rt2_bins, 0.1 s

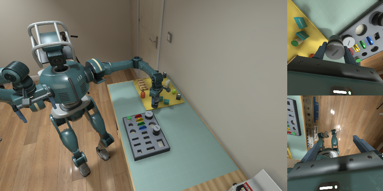R 355 -218 455, 0 0 -100, 0 -100 0, 110. L 428 454 160, -1 0 -100, 23 -97 0, 52. Base. Camera 1002 -220 984, -54 52 -66, 68 73 2

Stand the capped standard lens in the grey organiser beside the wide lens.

0 128 128 128 128 128 128 0 139 114 126 128 128 128 155 128 128 128
